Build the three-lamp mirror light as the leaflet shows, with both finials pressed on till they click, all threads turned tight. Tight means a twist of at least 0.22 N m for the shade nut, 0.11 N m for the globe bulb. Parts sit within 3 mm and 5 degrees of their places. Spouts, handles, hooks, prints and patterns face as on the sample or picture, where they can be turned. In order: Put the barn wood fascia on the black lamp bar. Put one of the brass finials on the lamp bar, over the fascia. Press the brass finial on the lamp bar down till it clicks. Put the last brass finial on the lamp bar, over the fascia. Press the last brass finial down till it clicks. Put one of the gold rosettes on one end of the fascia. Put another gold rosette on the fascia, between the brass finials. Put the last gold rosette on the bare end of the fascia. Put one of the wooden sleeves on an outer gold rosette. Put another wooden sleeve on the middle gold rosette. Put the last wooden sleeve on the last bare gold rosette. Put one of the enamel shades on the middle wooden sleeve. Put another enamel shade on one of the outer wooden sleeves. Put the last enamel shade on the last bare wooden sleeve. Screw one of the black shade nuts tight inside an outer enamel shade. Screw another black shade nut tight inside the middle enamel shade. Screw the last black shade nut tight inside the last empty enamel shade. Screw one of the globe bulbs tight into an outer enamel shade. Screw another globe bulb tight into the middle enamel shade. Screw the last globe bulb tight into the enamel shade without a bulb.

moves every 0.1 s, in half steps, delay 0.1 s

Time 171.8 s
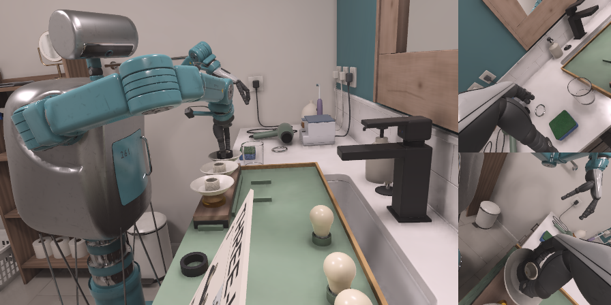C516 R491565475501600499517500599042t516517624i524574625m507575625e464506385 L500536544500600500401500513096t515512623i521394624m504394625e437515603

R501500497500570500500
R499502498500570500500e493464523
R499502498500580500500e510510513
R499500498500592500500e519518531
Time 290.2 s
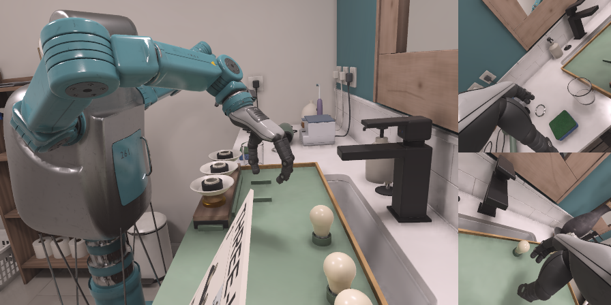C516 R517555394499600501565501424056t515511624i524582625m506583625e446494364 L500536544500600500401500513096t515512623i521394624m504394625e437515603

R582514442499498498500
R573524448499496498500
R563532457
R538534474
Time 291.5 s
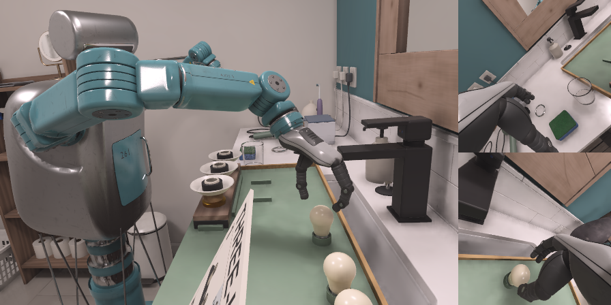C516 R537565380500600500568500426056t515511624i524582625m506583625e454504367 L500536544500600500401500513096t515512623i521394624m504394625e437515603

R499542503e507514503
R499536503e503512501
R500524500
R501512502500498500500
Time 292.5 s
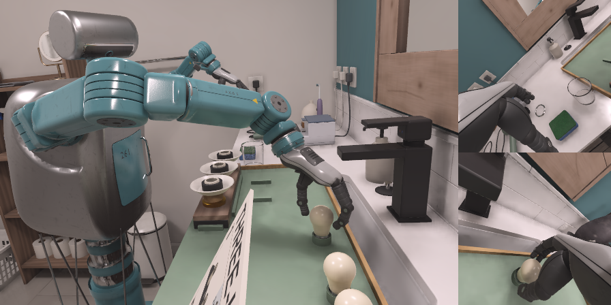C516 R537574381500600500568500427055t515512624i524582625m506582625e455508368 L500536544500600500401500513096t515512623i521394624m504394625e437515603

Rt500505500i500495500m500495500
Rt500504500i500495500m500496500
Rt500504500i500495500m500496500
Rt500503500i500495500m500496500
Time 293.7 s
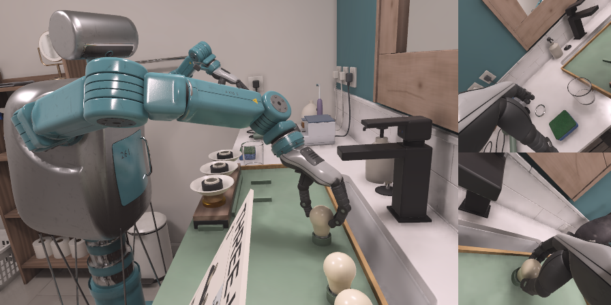C516 R537574381500600500568500427037t515521624i524572625m506574625e455508368 L500536544500600500401500513096t515512623i521394624m504394625e437515603

R500446500
R500426500
R500416500e489460505
R497420502500498500500
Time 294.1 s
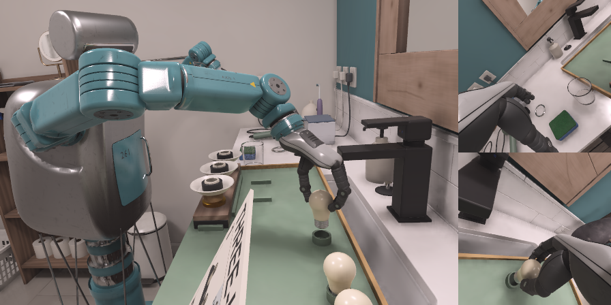C516 R537563381500600500568500427037t515520624i524571625m507573625e454504368 L500536544500600500401500513096t515512623i521394624m504394625e437515603

R492434514500488500500
R484454531500476500500
R472468557500470500500
R460478581500470500500
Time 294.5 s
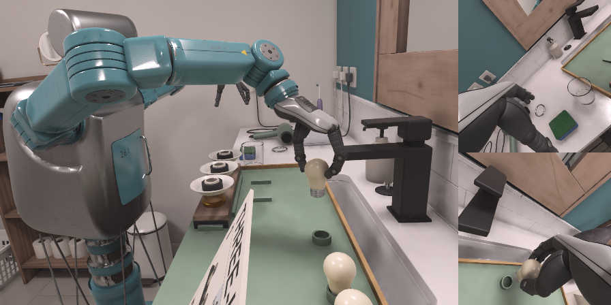C516 R535549384500600500574500433037t515520624i524571625m507573625e451497367 L500536544500600500401500513096t515512623i521394624m504394625e436514603

R456486593500472500500e489478502
R454492594500472500500e495480508
R453494595501472502500e499484510
R454494597501470502500e502482515
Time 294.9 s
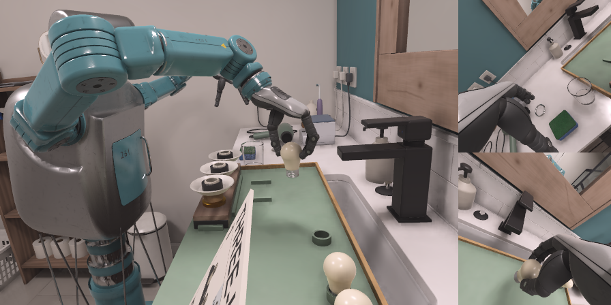C516 R526546402501600500587499451037t515520624i524571625m507573625e448493367 L500536544500600500401500513096t515512623i521394624m504394625e437515603

R454494597500468500500
R454494597500468500500
R454496597501468502500
R453496595501468502500
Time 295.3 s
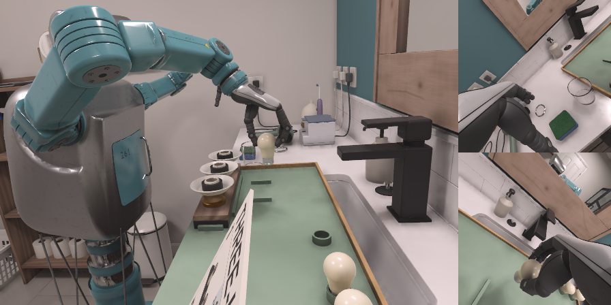C516 R516545423501600500596499472037t515520624i524571625m507573625e449490370 L500536544500600500401500513096t515512623i521394624m504394625e437515603

R453496595501468502500e513484532
R454494594500468500500e514482538
R456494596500468500500e516484542
R454494597501470502500e518488545
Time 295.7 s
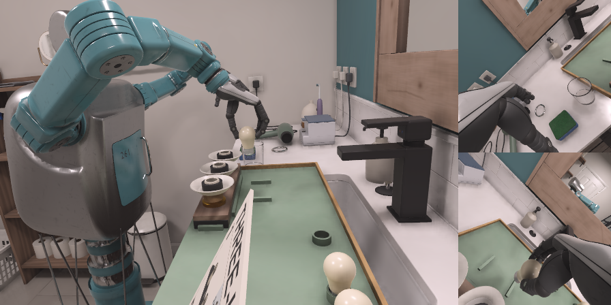C516 R506544443501600500600499495037t515520624i524571625m507573625e452487377 L500536544500600500401500513096t515512623i521394624m504394625e437515603

R454496597501472502500e519488550
R454500594500472500500e519490554
R457506587502472499500e518496552
R462516575502470499500e518506541
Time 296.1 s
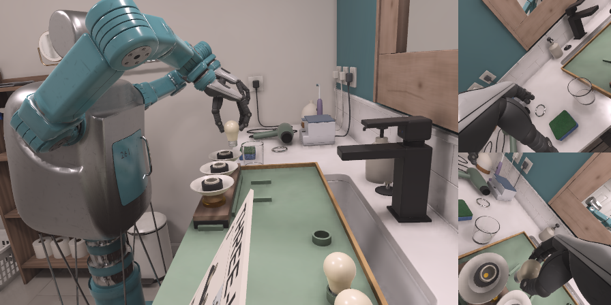C516 R496543464500600499599500517037t515520624i524571625m507573625e456484388 L500536544500600500401500513096t515512623i521394624m504394625e437514603

R476522548501474502500t502517496i499492499m499492498e515512524
R490522522501480502500
R499514506500488500500
hold
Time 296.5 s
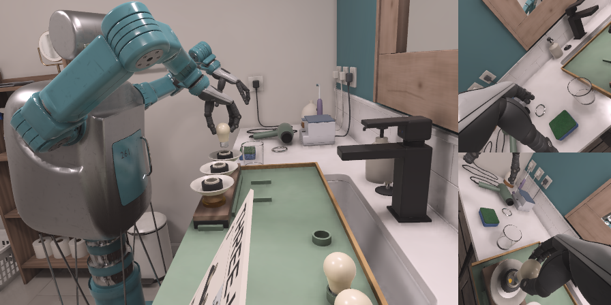C516 R491547475500600500594500535036t516521624i524571626m506573625e459486394 L500536544500600500401500513096t515512623i521394624m504394625e437515603

hold
R500500500
hold
R498506501
R498514501
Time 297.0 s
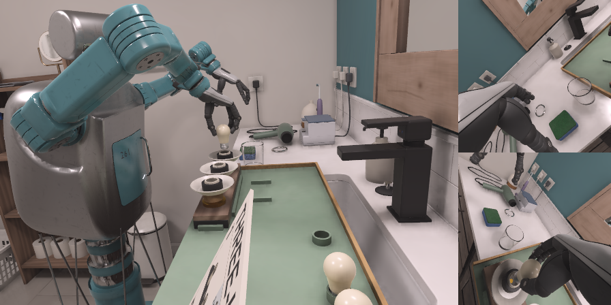C516 R491548475500600500593500537036t516521624i524572626m506573625e459486394 L500536544500600500401500513096t515512623i521394624m504394625e437515603

R498518501
R498518501t500516497
R500516500
R500514500
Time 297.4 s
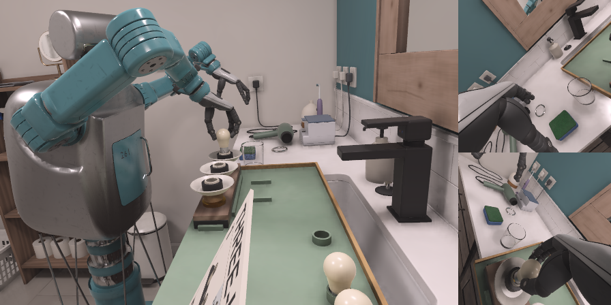C516 R490551475500600500593500537036t516521624i524571626m506573625e460488394 L500536544500600500401500513096t515512623i521394624m504394625e437515603

R500510500
hold
hold
R500502500500528500500
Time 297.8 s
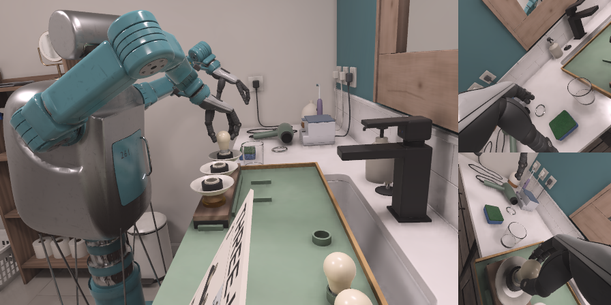C516 R490553475501600500593500537036t515520624i524571626m506573625e461489394 L500536544500600500401500513096t515512623i521394624m504394625e437515603

R500502500501558502500
R500502500500578500500e500476573
R500502500500586500500
R500502500500592500500
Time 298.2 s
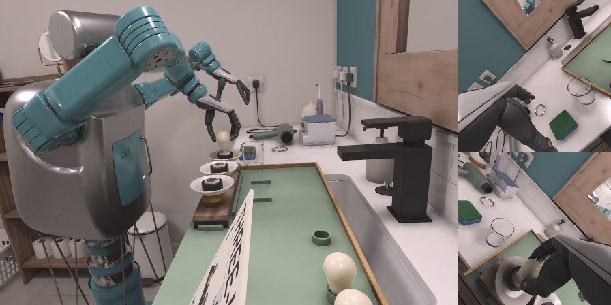C516 R491553475500600500600500495036t515520624i524571626m506573625e461486403 L500536544500600500401500513096t515512623i521394624m504394625e437515603

R500502500498592501500e518532576
R499502498498592501500e523550568
R499504498498592501500
R497504499500592500500
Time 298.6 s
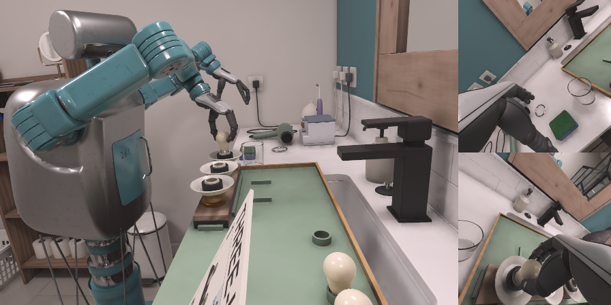C516 R491553475500600500575500434037t515520624i524571626m506573625e464490419 L500536544500600500401500513096t515512623i521394624m504394625e437515603

R497502499500592500500
R497504499499592503500e497524556
R498504501499590503500e490512556
R498502501500578500500e484498543
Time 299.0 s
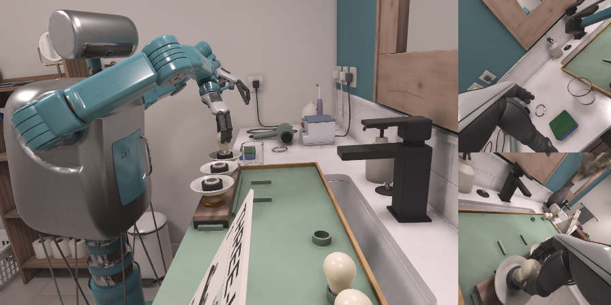C516 R491553475499600500517500401036t515521624i524571626m506573625e464495432 L500536544500600500401500513096t515512623i521394624m504394625e437514603

R498502501500560500500e487498532
R498502501500534500500
hold
hold
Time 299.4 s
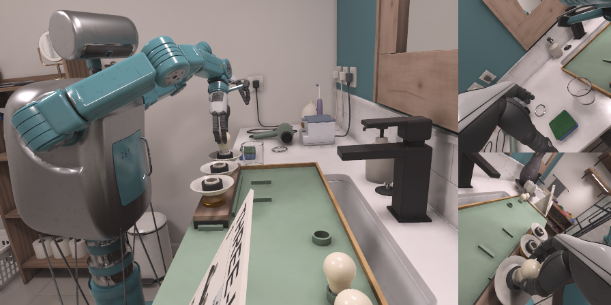C516 R491553475500600500480500402036t515521624i524571626m506573625e462495439 L500536544500600500401500513096t515512623i521394624m504394625e437515603

R498502501503494501500t500513497i500494498m500494498
R498502501503488501500t500504499i500498499m500498499
R498502501500480500500t500499500i500501500m500501500e504500491
R498502501500468500500m500501500e508504483
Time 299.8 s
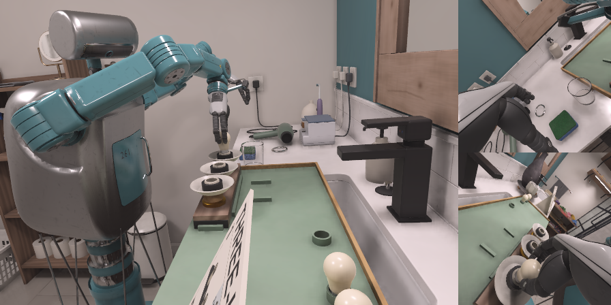C516 R491553475500600501486501401038t516520624i524572625m506573625e462495438 L500536544500600500401500513096t515512623i521394624m504394625e437515603

R498502501500450500500t499498500i500502500m500502500
R500502500502432499500t499498500i500502500m500503500
R500500500500414500500t499495500i499507500m500506500e511494453
R502498499500404500500t499495500i499508500
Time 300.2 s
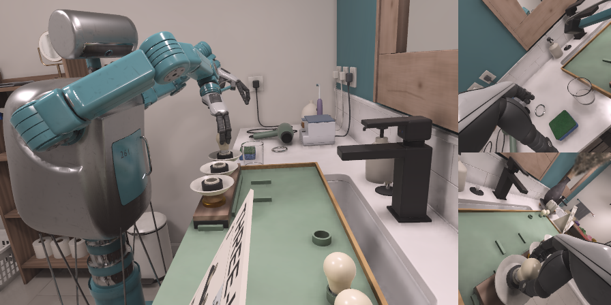C516 R490553475500600501527501404043t516517624i524575626m506576625e463494433 L500536544500600500401500513096t515512623i521394624m504394625e436514603

R502500499500400500500i500505500
R500498500502398499500t500499500i500501500
R498498501502398499500i500499500
R500500500500400500500
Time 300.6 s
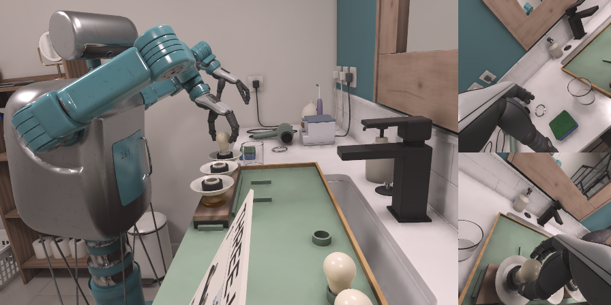C516 R491553475500600501585500448053t515513624i524581626m506580625e465492419 L500536544500600500401500513096t515512623i521394624m504394625e437515603

R500502500500400500500m501500500e498510409
R499502498500398500500
R499500498500398500500
R501500497500398500500e491538416
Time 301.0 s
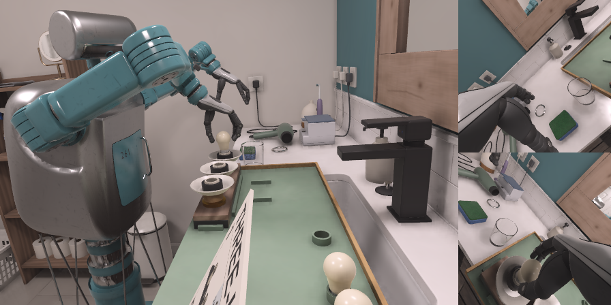C516 R490553475500600500598500520052t515513624i524581626m507580625e465494399 L500536544500600500401500513096t515512623i521394624m504394625e437515603

R502500499500400500500
R500500500500402500500
R500502500500406500500
R502500499500406500500
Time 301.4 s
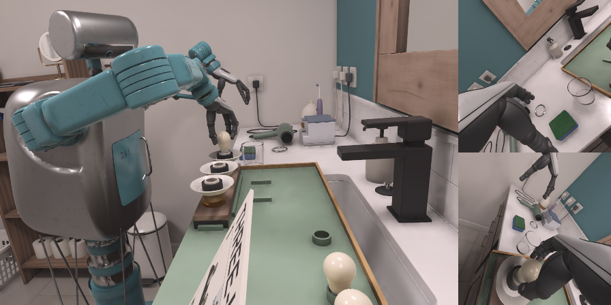C516 R490553475500600500560500580052t515513624i524581626m507580625e463503384 L500536544500600500401500513096t515512623i521394624m504394625e437515603

R503500501500406500500
R503500501500404500500
R500502500500400500500
R500502500502398499500e524528565
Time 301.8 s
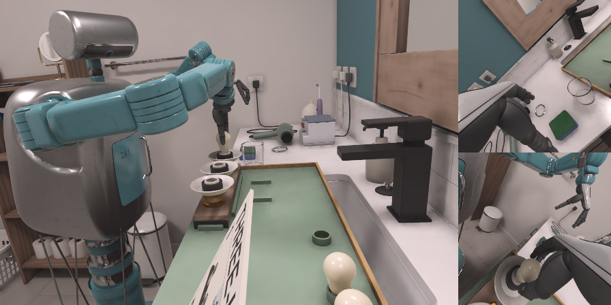C516 R491553475499600500495500600052t515513624i524581626m507580625e466514385 L500536544500600500401500513096t515512623i521394624m504394625e437515603

R498502501501396497500
R498500501501396497500e520498593
R500500500499398498500
R501500502499398498500e504474610
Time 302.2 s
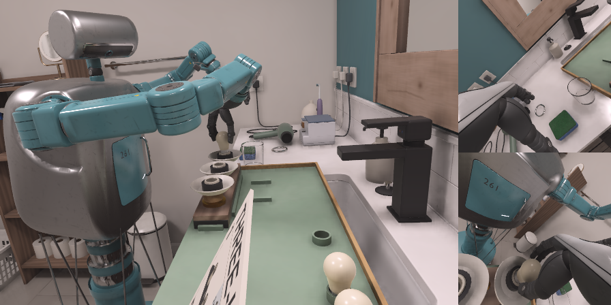C516 R490553475500600501428499569052t515513624i524581626m507580625e471519401 L500536544500600500401500513096t515512623i521394624m504394625e437515603

R498500501499408498500e496458601
R500500500498424497500
R502500499498450497500e493482554
R502500499499478498500
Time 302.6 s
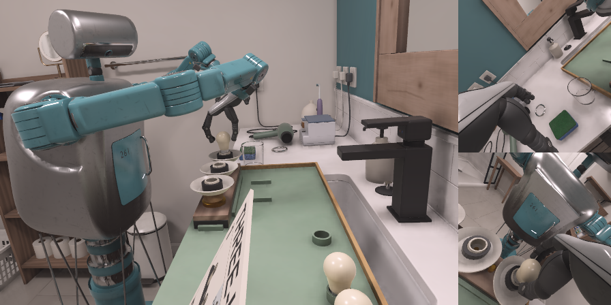C516 R490553475499600501401499515052t515513624i524581626m507580625e471513422 L500536544500600500401500513096t515512623i521394624m504394625e436514603

hold
hold
R500500500500502500500t500501500
R501502502500510500500t500505500i500495500m500495500
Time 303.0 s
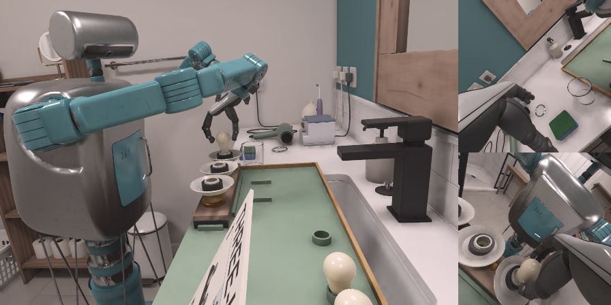C516 R490553475500600501400500510052t515513624i524581626m507580625e470512424 L500536544500600500401500513096t515512623i521394624m504394625e437515603

R500502500500520500500
R500500500500540500500t500505500i500495500m500495500
R502500499500560500500t500504500i500495500m500495500e502494435
R502500499500582500500t500504500i500494500m500495500
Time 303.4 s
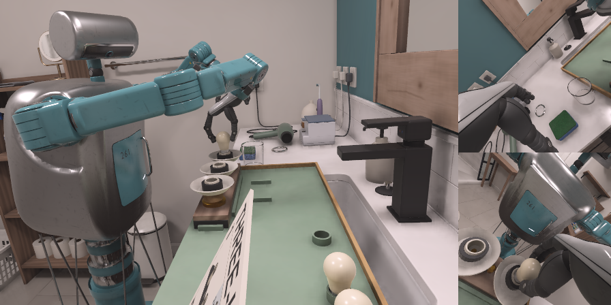C516 R491553475500600501405500531042t515518625i524575626m507575625e471512420 L500536544500600500401500513096t515512623i521394624m504394625e437515603

R499500498500596500500t500499500i500499500m500495500
R499502498501604502500t500505499i500497499m500498499e485484392
R502500499501606502500t501513498i499495499m499496499
R502500499501606502500t502519496i499492498m499494498e467456412
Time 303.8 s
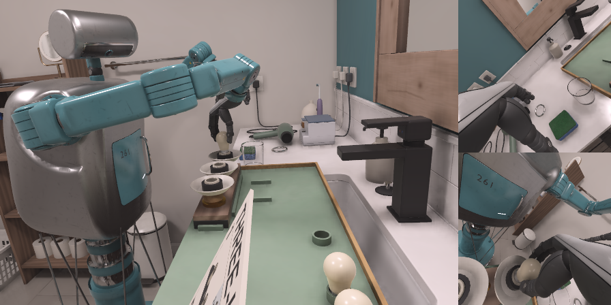C516 R491554475500600500448500585039t514519624i524573625m507572625e469510400 L500536544500600500401500513096t515512623i521394624m504394625e436514603

R500500500503604501500
R498500501502598499500t502518496i499490498m500492497e458416462
R498498501503590501500
R498498501501584502500m500492498e451388523
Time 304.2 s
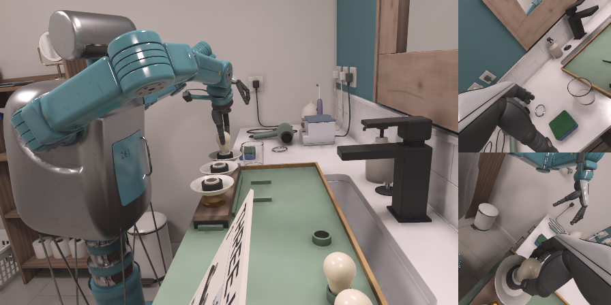C516 R491554475501600500519500598037t514521624i524573625m506572625e462497386 L500536544500600500401500513096t515512623i521394624m504394625e437515603

R499498503501578502500
R499498503501574502500
R498500501500574500500e451416577
R498500501500574500500e475458558
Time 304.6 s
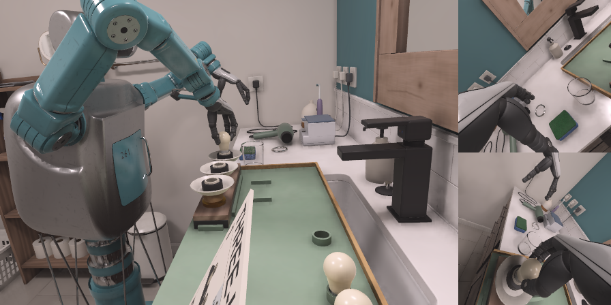C516 R491554475499600500568500573037t514521624i524572625m506572625e451474395 L500536544500600500401500513096t515512623i521394624m504394625e437515603

R499500503500574500500e503496536
R501500502500584500500t504517496e528522530
R501500502500596500500e530522552
R500500504500604500500e521516576
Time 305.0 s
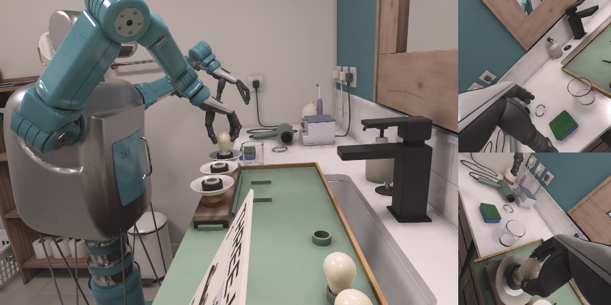C516 R491554475500600501597500523037t515521624i524573625m506572625e450471404 L500536544500600500401500513096t515512623i521394624m504394625e437515603

R500500504500606500500e530534575
R500500504498606501500e547564565
R502500503498606501500e556588557
R502498503500606500500e554602556
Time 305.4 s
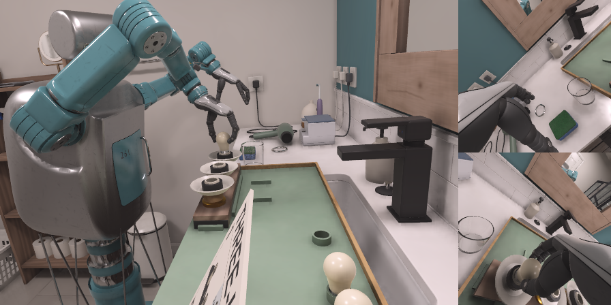C516 R491554475500600501586500449037t514520624i524572625m506572625e457478418 L500536544500600500401500513096t515512623i521394624m504394625e437515603

R501500502501606502500e538592554
R501500502499608503500
R501500502499606503500e494524563
R501500502498592501500e483502553
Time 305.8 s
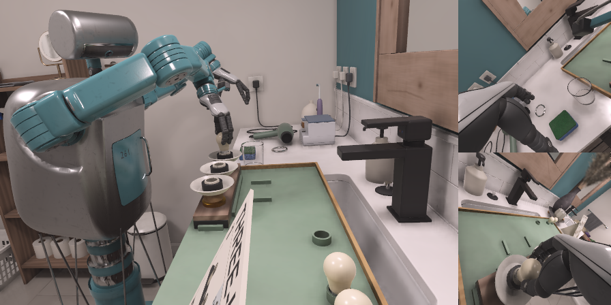C516 R490554475500600501526501403037t514520624i524572625m506572625e465496429 L500536544500600500401500513096t515512623i521394624m504394625e437515603

R501498502500574500500e484496543
R501498502501546502500
Rt505518496
R501498502501504502500
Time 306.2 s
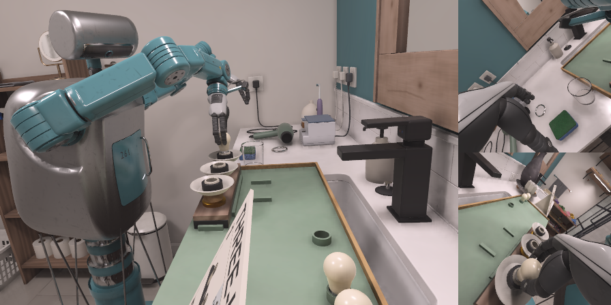C516 R490554475500600500481500402037t514520624i524572625m506572625e462496438 L500536544500600500401500513096t515512623i521394624m504394625e437515603

hold
R500500500500500500500
hold
hold
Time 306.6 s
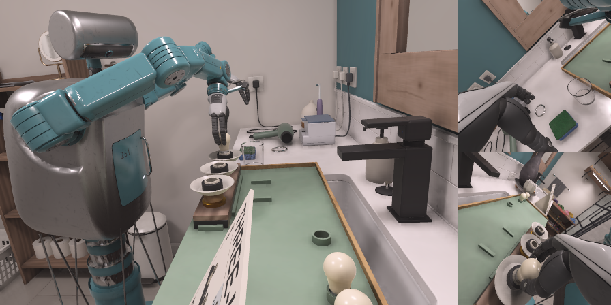C516 R490554475501600500481500402037t515520624i524572625m506571625e462496438 L500536544500600500401500513096t515512623i521394624m504394625e437515603

hold
Rt504517497
R503500501501496502500t502508499i499496499m500496499
R503498501502490503500t500499500i500501500m500501500
R503498501501480502500
R501500502501470502500t500499500i500501500m500502500e505500485
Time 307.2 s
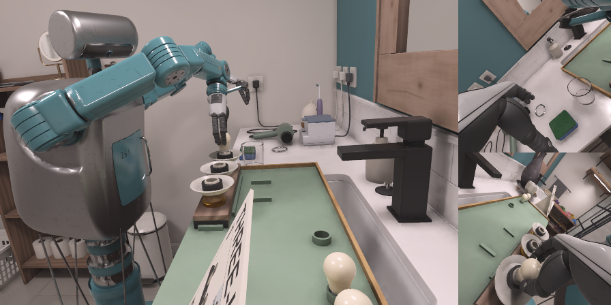C516 R490554475501600500484500401039t515519624i524573625m506572625e462496438 L500536544500600500401500513096t515512623i521394624m504394625e437515603

R498500501499450503500t500498500i500502500m500502500e510504475
R498500501501432502500t500497500i500503500m500503500e512500462
R501500502500416500500t500495500i500506500m500506500
R500500500500404500500
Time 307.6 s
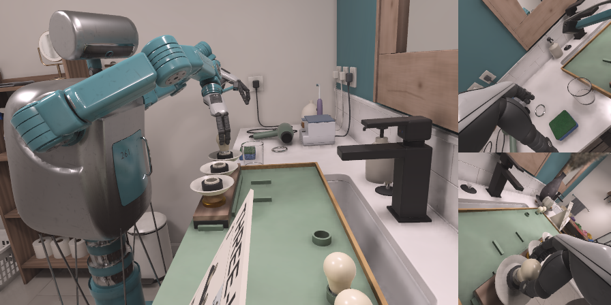C516 R491554475500600501519501402044t514517624i524575625m506575625e464495433 L500536544500600500401500513096t515512623i521394624m504394625e437515603

R498498501500398500500t501498500i500503500
R498500501500398500500e512502420
R500500500500400500500
R499500498500400500500
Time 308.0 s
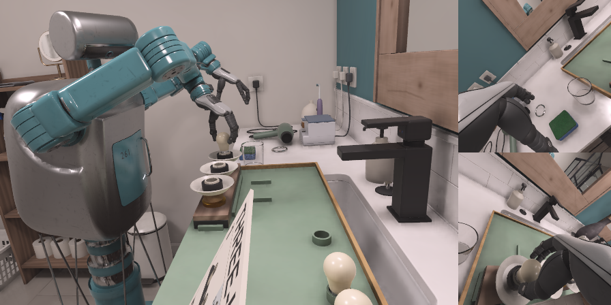C516 R491554475500600500580500440052t515513624i524580625m506580625e465493419 L500536544500600500401500513096t515512623i521394624m504394625e437515603

R499500498500400500500
R500502500500400500500
R500500500500398500500e491526405
R499500498500398500500
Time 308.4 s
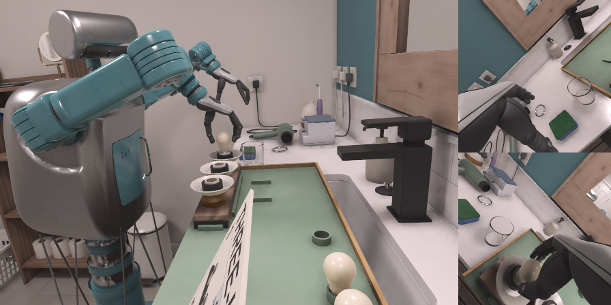C516 R491554475500600500600500509052t515513624i524580625m506580625e466496399 L500536544500600500401500513096t515512623i521394624m504394625e437515603

R499500498500400500500
R502502499501404502500
R503500501501406502500
R503500501500406500500
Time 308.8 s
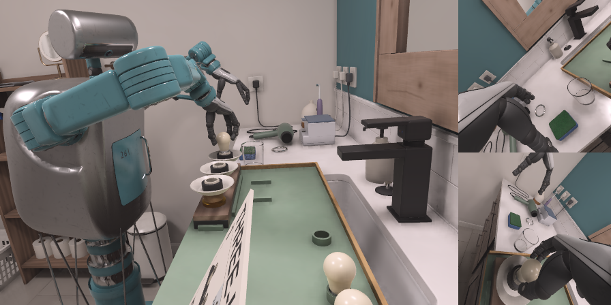C516 R490554475500600500568500574052t515513624i524580625m506580625e464504384 L500536544500600500401500513096t515512623i521394624m504394625e436515603

R502500499499406498500
R500502500501404497500
R500502500502400499500
R500500500500398500500e526528569
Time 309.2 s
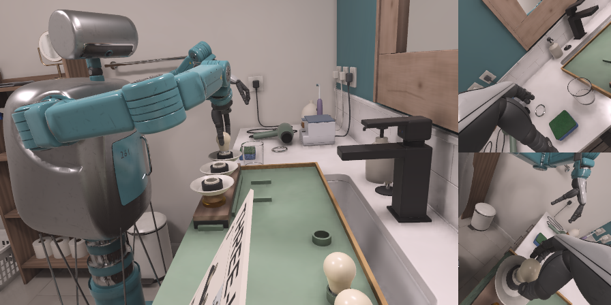C516 R491554475500600500505500600052t515513624i524580625m506580625e466515385 L500536544500600500401500513096t515512623i521394624m504394625e436514603

R500500500499398498500e524506581
R499500503499398498500
R501500502499398498500
R500502500499398498500e505474607
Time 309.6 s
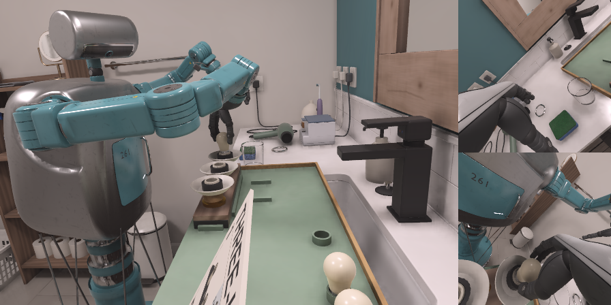C516 R491554475500600501436499577052t515513624i524580625m506580625e471519401 L500536544500600500401500513096t515512623i521394624m504394625e437515603

R498502501499408498500e496452596
R500498500499424498500e491460581
R502500499499450498500
R502500499
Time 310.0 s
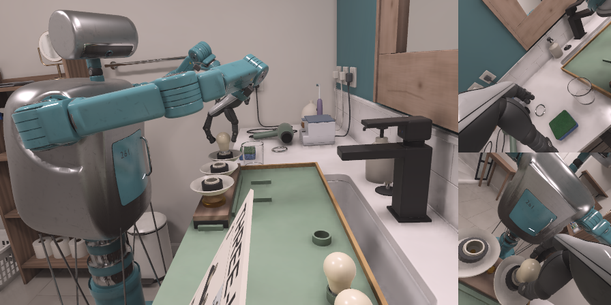C516 R490554475499600501402499521052t515513624i524580625m506580625e471513421 L500536544500600500401500513096t515512623i521394624m504394625e437515603

hold
hold
R500500500500500500500
hold
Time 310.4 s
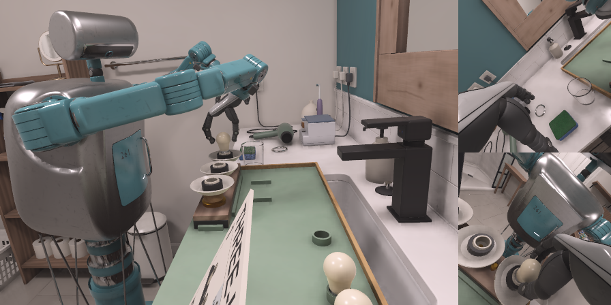C516 R490554475500600500401500512052t515513624i524580625m506580625e470513424 L500536544500600500401500513096t515512623i521394624m504394625e437515603

R500500500500502500500t500504500i500497500m500497500
R500500500500510500500t500506500i500495500m500495500
R500500500500522500500i500495500m500495500
R502502499500542500500t500504500i500495500m500495500
R500502500500562500500t500499500i500495500m500495500e502494431
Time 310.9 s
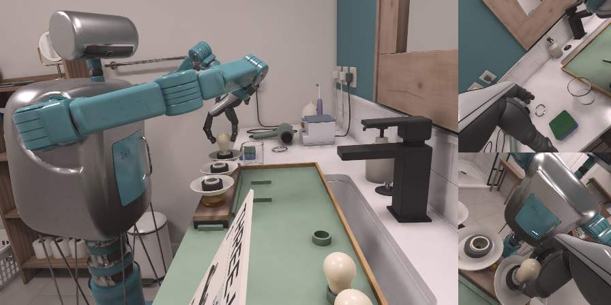C516 R490554475500600500402500519043t515518624i524576625m506576625e471513422 L500536544500600500401500513096t515512623i521394624m504394625e437515603

R500500500500582500500i500495500m500495500
R502498499500598500500t500504500i500499500m500499500
R502500499503604501500t501511498i499496499m500496498e483486388
R502500499503606501500t501517497i499493498m500494497
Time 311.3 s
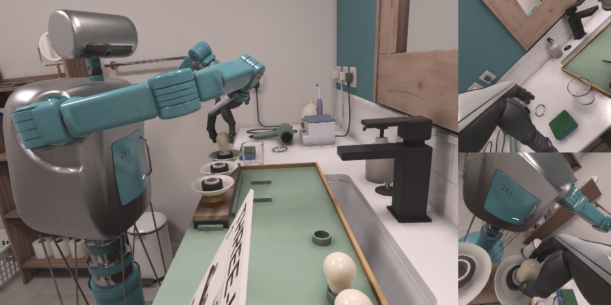C516 R490554475500600500428500569040t515517624i524572626m506572626e470512404 L500536544500600500401500513096t515512623i521394624m504394625e436515603

R500500500501606502500t501516497i499491498m500492497e466454415
R500498500500602500500t501516497i499490498m500491498
R500498500502594499500e461418468
R500498500503588501500
